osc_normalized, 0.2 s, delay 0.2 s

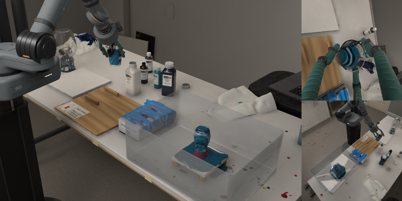R 75 561 237, -26 59 -77, -39 66 64, 76. Base. Camera 1265 -684 904, -54 69 -48, 79 62 0

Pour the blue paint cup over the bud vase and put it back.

[-0.260, 0.099, -0.112, 0.046, 0.047, 0.073, -0.16, 0.000, 0.000, 0.000]
